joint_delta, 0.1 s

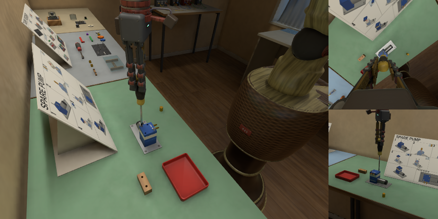R joints 14 19 23 75 1 64 27, 652 -153 263, -1 2 -100, -67 -74 0, 31. Torso joints 257. Camera 835 240 533, -44 -62 -66, -85 53 6

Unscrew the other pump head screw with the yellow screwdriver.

R495504499497488503195469
